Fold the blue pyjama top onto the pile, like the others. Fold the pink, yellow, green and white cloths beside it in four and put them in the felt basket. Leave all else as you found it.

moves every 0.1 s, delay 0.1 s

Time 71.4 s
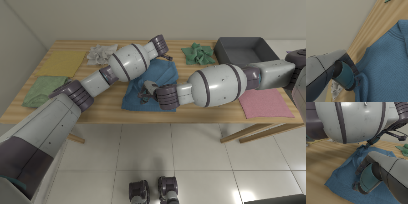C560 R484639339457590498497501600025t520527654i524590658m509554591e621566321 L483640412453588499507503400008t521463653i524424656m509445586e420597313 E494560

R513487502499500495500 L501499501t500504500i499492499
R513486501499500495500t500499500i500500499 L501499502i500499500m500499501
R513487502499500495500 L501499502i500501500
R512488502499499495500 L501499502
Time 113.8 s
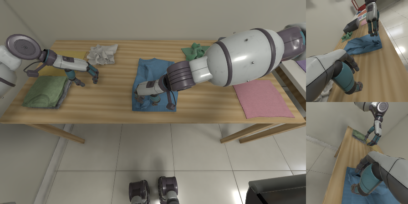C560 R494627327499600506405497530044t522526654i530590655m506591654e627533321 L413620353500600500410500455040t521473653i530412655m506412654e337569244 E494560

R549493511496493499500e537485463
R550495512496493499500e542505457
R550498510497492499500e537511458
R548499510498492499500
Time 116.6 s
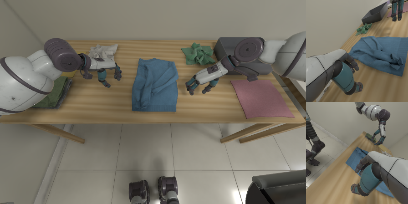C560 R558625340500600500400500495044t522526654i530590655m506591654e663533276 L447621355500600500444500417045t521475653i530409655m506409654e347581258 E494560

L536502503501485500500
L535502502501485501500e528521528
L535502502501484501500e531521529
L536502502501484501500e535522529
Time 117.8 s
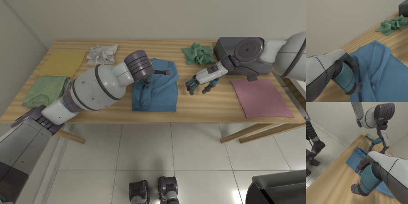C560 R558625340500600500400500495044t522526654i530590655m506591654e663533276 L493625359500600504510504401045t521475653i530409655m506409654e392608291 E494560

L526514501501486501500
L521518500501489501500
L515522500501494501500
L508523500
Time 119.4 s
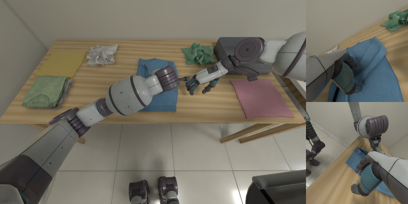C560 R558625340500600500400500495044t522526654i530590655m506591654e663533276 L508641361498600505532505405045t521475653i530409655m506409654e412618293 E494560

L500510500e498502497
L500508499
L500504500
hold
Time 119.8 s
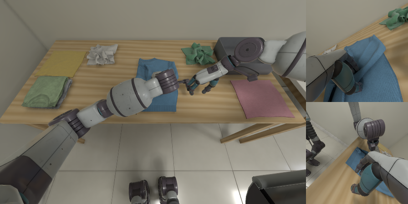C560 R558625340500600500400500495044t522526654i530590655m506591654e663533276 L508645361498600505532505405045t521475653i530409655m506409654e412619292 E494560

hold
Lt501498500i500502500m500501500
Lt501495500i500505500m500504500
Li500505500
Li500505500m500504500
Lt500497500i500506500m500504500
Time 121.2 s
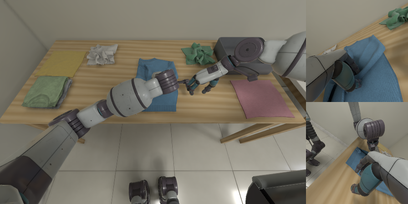C560 R558625340500600500400500495044t522526654i530590655m506591654e663533276 L508645361498600505532505405019t522464653i530427655m506422654e412619292 E494560

Lt499496500i500506500m500504500
Lt500496500i500506500m500505500
Lt500496500i500506500m500505500
Lt500495500i500507499m500505500
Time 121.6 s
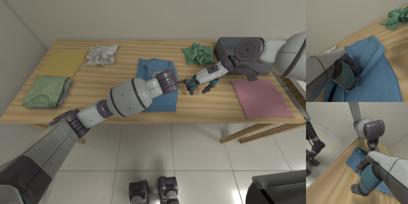C560 R558625340500600500400500495044t522526654i530590655m506591654e663533276 L508645361498600505532505405009t521459653i530432655m506427654e412619292 E494560

Li500507499m500505500
Lt500495500m500505500
Lt500495500m500505500
Lt500494500m500505500
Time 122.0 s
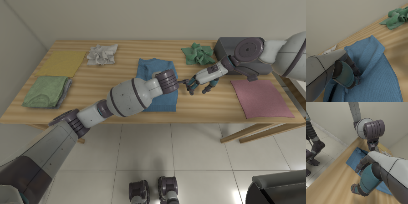C560 R558625340500600500400500495044t522526654i530590655m506591654e663533276 L508645361498600505532505405001t521457654i530437655m506433655e412619292 E494560

Lt500497499m500506500
Lt501491498i500506498m500502499
Lt502480494i499513495m500506497
Lt503470489i498519492m501508495
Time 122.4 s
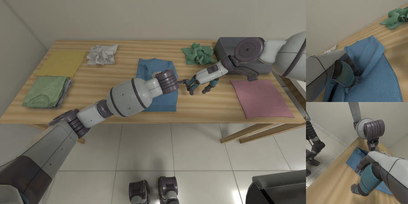C560 R558625340500600500400500495044t522526654i530590655m506591654e663533276 L508645361498600505532505405000t521456654i530437655m506436655e412619292 E494560

Lt503468487i498522490m501509495
Li496521491
Li493516492
Li496519491
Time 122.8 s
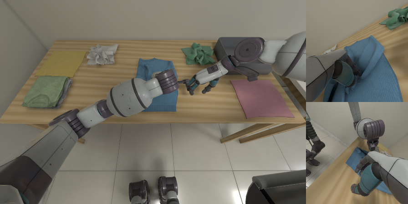C560 R558625340500600500400500495044t522526654i530590655m506591654e663533276 L508645361498600505532505405000t519452653i531439655m506436655e412619292 E494560

hold
hold
hold
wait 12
L504496501499500500500
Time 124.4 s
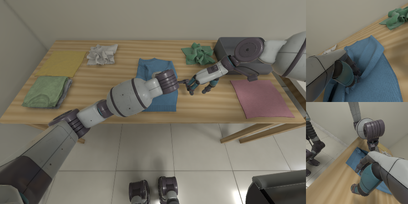C560 R558625340500600500400500495044t522526654i530590655m506591654e663533276 L508645361498600505532505405000t519452653i532439655m506436655e412619292 E494560

L509491503498501499500
L512484504498502499500
L512480504497503499500
L508477503497504499500e506490513
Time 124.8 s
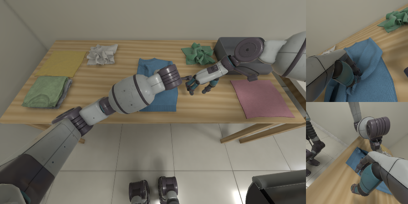C560 R558625340500600500400500495044t522526654i530590655m506591654e663533276 L512640362499600503530503405000t519452653i532439655m506436655e415618294 E494560

L503477502498505500500e500488511
L498477502499506500500e495488509
L495477501500507500500e491489507
L492477500500507500500e487489505
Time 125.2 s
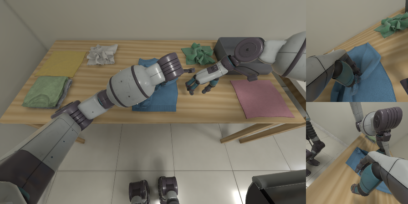C560 R558625341500600500400500495044t522526654i530590655m506591654e663533276 L513630363500600500522500403000t519452653i532439655m506436655e416613299 E494560

L489476500500507499500e485489504
L488480500499506499500
L490486499499505500500
L494491500
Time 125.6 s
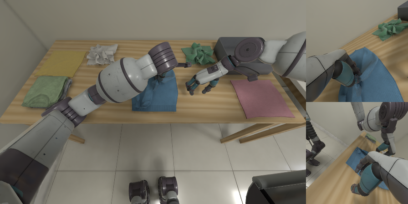C560 R558625340500600500400500495044t522526654i530590655m506591654e663533276 L508621362500600500513500401000t519452653i532439655m506436655e410609300 E494560

hold
hold
hold
hold
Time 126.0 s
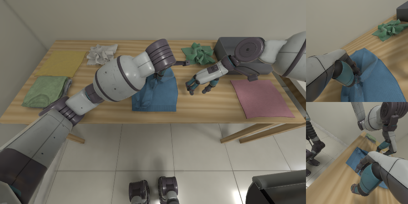C560 R558625340500600500400500495044t522526654i530590655m506591654e663533276 L507620362500600500511500401000t519452653i532439655m506436655e408608301 E494560

hold
hold
hold
hold
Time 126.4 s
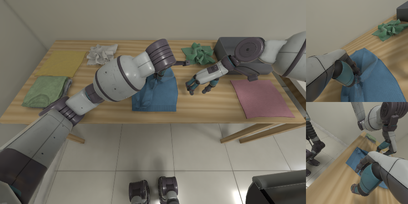C560 R558625340500600500400500495044t522526654i530590655m506591654e663533276 L507620362500600500512500401000t519452653i532439655m506436655e408608301 E494560

hold
hold
hold
hold
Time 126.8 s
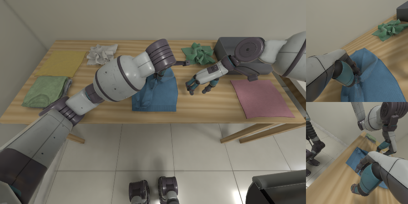C560 R558625340500600500400500495044t522526654i530590655m506591654e663533276 L507620362500600500512500401000t519452653i532439655m506436655e408608301 E494560

hold
hold
hold
L496501500500502500500
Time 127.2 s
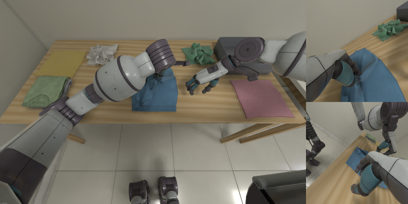C560 R558625340500600500400500495044t522526654i530590655m506591654e663533276 L507620362500600500512500401000t519452653i532439655m506436655e408608301 E494560

L491501500500503500500
L485501499500505500500
L481501499500507500500
L480502499500508499500
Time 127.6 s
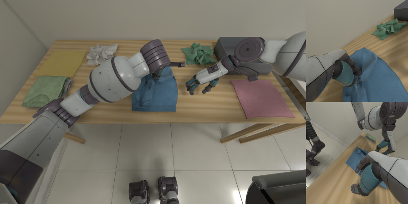C560 R558625340500600500400500495044t522526654i530590655m506591654e663533276 L503620362500600500506500400000t519452653i532439655m506436655e404608299 E494560

L480502499500508499500e472494488
L479502499500508500500e472492488
L479502500500508500500
L480502499500508500500
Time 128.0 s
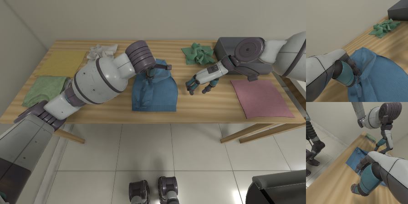C560 R558625340500600500400500495044t522526654i530590655m506591654e663533276 L494621362500600500494500400000t519452653i532439655m506436655e392605294 E494560

L480502499500507500500
L480502499500507499500
L479502499499508499500
L479502499499508500500
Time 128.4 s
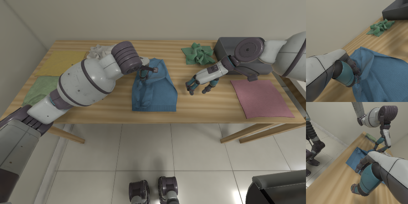C560 R558625340500600500400500495044t522526654i530590655m506591654e663533276 L486622361500600500483500402000t519452653i532439655m506436655e382603288 E494560

L480501499500508500500
L480502499500508500500e477489486
L480502499500508500500e477488486
L479502499500507499500
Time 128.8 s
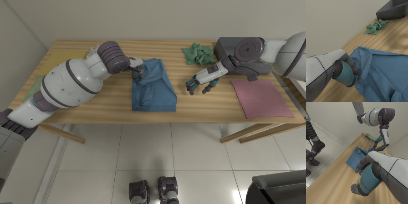C560 R558625340500600500400500495044t522526654i530590655m506591654e663533276 L477623361499600500471500404000t519452653i532439655m506436655e373600281 E494560

L480502499500507499500
L484501500500506500500
L489501500499505500500
L494501500
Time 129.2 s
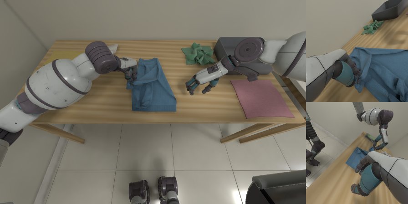C560 R558625340500600500400500495044t522526654i530590655m506591654e663533276 L470624360500600501462500408000t519452653i532439655m506436655e365596276 E494560

hold
hold
hold
hold
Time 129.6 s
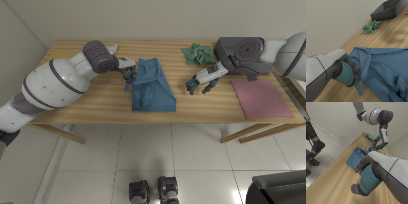C560 R558625340500600500400500495044t522526654i530590655m506591654e663533276 L469624360500600500460500408000t519452653i532439655m506436655e364595274 E494560

hold
hold
hold
hold
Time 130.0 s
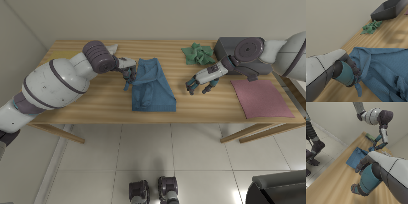C560 R558625340500600500400500495044t522526654i530590655m506591654e663533276 L469624360500600500460500408000t519452653i532439655m506436655e364595274 E494560

hold
hold
hold
hold
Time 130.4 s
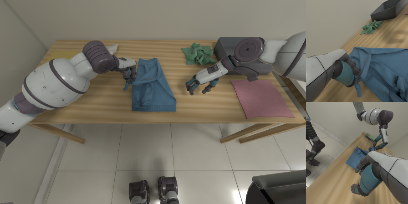C560 R558625340500600500400500495044t522526654i530590655m506591654e663533276 L469624360500600500460500408000t519452653i532439655m506436655e364595274 E494560

hold
hold
hold
hold
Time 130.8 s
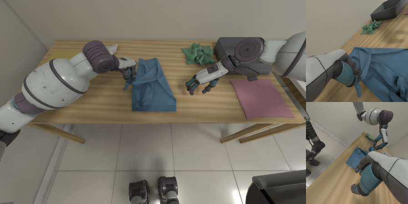C560 R558625340500600500400500495044t522526654i530590655m506591654e663533276 L469624360500600500460500408000t519452653i532439655m506436655e364595274 E494560

hold
R496502499 L498500502
R492504498 L497501504500501500500
R487506497 L495503506500502500500
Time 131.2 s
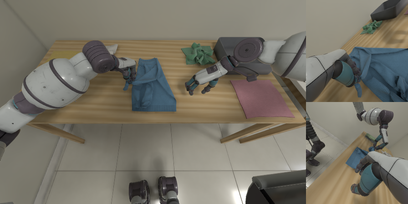C560 R557626340500600500400500495044t522526654i530590655m506591654e663533276 L468624361500600500460500408000t519452653i532439655m506436655e364595275 E494560

R483507497 L494503508500502500500
R481508497 L493503508500502500500
R482508496e492498515 L494503508
R482508495e492496515 L494503509501502500500
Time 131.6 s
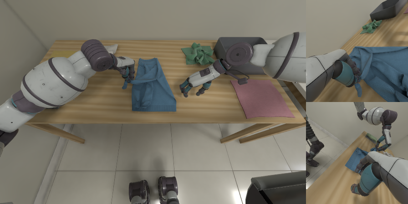C560 R550629339500600499400500495044t522526654i530590655m506591654e660534281 L466625364500600500458500409000t519452653i532439655m506436655e363594274 E494560

R482507496e492500514 L494503509
R481508496e493500514 L493503508500502500500
R481508496 L493503508500502499500
R482509496 L493504508500502500500
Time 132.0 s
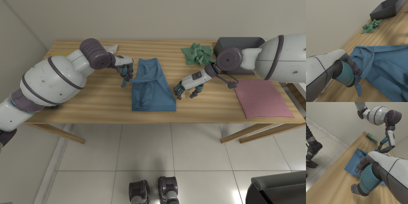C560 R542632337500600500400500495044t522526654i530590655m506591654e656532288 L463626368500600500455500411000t519451653i532439655m506436655e362593274 E494560

R482507497 L494502509500502500500
R486506496 L496503507500502500500
R490505497 L497502505
R495502499 Le498496499
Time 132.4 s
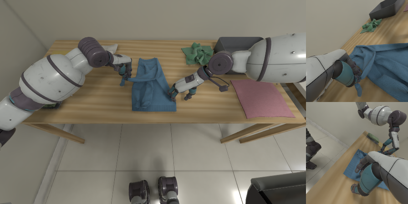C560 R535635335500600500400500495044t522526654i530590655m506591654e653533294 L461628371500600500453500412000t519451653i532439655m506436655e362593274 E494560

hold
hold
hold
R500500500 L500500500
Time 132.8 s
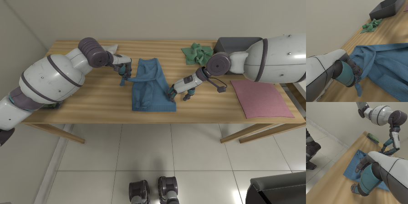C560 R534636335500600500400500495044t522526654i530590655m506591654e652533295 L461628371500600500453500412000t519451653i532439655m506436655e362592274 E494560

hold
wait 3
R498502500500500501500
R495505500500500502500
R493508499500500503500
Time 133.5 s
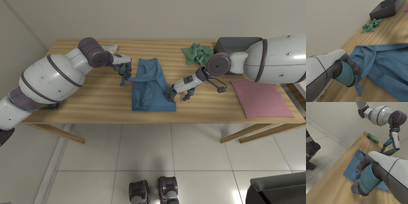C560 R534636335499600500400499495044t522526654i530590655m506591654e652533295 L461628371500600500453500412000t519451653i532439655m506436655e362592274 E494560

R492511498500500504500
R493512498500500505500
R495512499500500505500
R498512500500500504500
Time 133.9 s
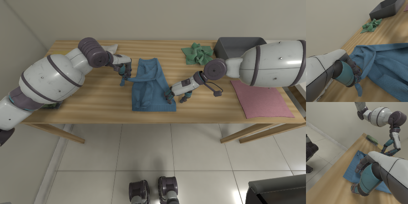C560 R531641334493600499400493495044t522526654i530590655m506591654e651537296 L461628371500600500453500412000t519451653i532439655m506436655e362592274 E494560

R500513500500500503500
R500511500
R500508500e498500503
Re499498502
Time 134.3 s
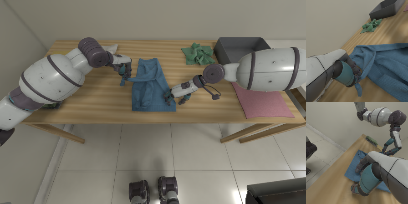C560 R530645335490599499401490496044t522526654i530590655m506591654e651541296 L460628371500600500453500412000t519451653i532439655m506436655e361592274 E494560

R500503499t500499500
Rt500499500
hold
Rt500502500i500497500m500498500
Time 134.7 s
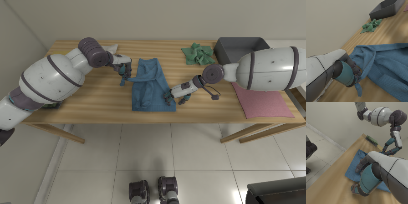C560 R530646335490600499401490495044t521526653i530590655m506591654e650540297 L461628371500600500453500412000t519451653i532439655m506436655e362592274 E494560

R499502500t500505500i500494500m500495500
R498502500i500494500
R498503500i500494500m500495500
R498503500t500505500i500494500m500495500
R498503500t500505500i500494500m500495500
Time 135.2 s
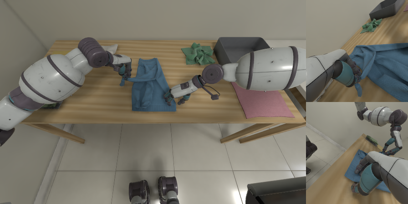C560 R529646335490600499401490496037t521528653i530584655m506586654e650540298 L461628371500600500453500412000t519451653i532439655m506436655e362592274 E494560

R497503500t500506500i500493500m500495500
Rt500507500i500493500m500495500
R497503500t500507500i500493500m500495500
Rt500508499i500493499m500495500
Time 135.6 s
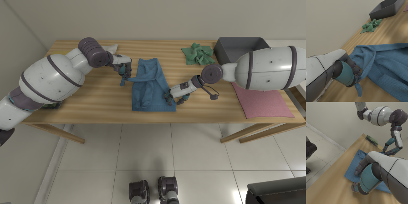C560 R529646335491600499401491496027t521530654i530576655m506579654e650540298 L461628371500600500453500412000t519451653i532439655m506436655e362592274 E494560

R497503499t500508499i500493499m500495500
Rt500508499i500494500m500495500
R497503500i500495500m500495500
R497502500t500505500i500495500m500495500
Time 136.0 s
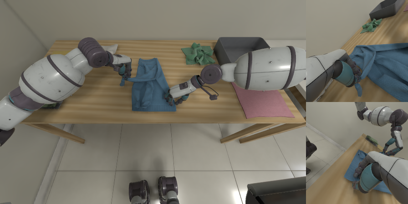C560 R528646334491600499401491495013t521537653i530568655m506573655e649540299 L461628371500600500453500412000t519451653i532439655m506436655e362592274 E494560

Rt500505500i500494499m500495500
R498502500t500506500m500495500
R497502500t500506500m500495500
Rt500507500m500495500
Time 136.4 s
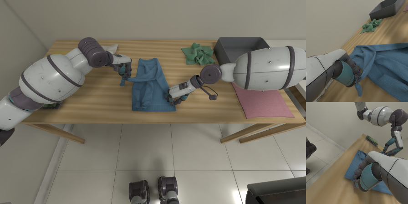C560 R527646335490600499401490495002t521542654i530561654m506567655e649540299 L461628371500600500453500412000t519451653i532439655m506436655e362592274 E494560

R498502499t500507500m500495500
Rt500508499
R499503500t501509499
Rt501508499i500499500
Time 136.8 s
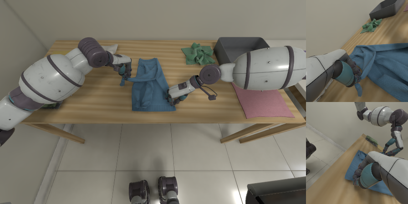C560 R527646334490600499401490496000t520546654i530561654m506562655e648540300 L461628371500600500453500412000t519451653i532439655m506436655e362592274 E494560

Rt502514496i500494498m501495498
Rt503524490i499486494m501491495
Rt504532486i498481491m501489493
Rm501489494
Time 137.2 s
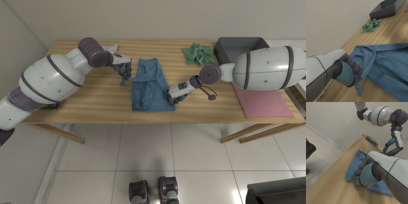C560 R527646334490600499401490496000t521550654i530561654m506562655e648540300 L461628371500600500453500412000t519451653i532439655m506436655e362592274 E494560

hold
hold
Ri496483492
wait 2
R499499499500500499500
R498496499500500497500
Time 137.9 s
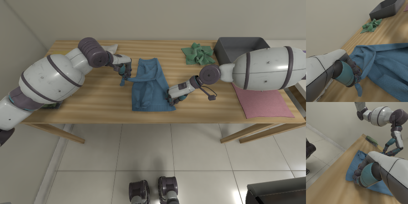C560 R527646334490599499401490496000t520551653i531560654m507562655e648541300 L461628371500600500453500412000t519451653i532439655m506436655e362592274 E494560

R497492500500500494500
R495489500500500492500
R493488499500500491500e490487513
R493489499500500490500e488491514
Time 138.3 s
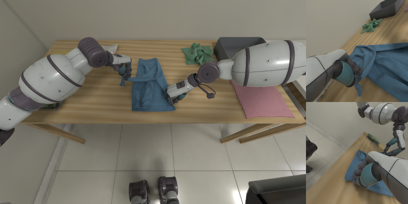C560 R526643334497600500400497496000t520551653i531561654m507562655e646536303 L461628371500600500453500412000t519451653i532439655m506436655e361592274 E494560

R492490499500500490500
R490490500500500490500
R488492499500500490500
R487493499500500491500
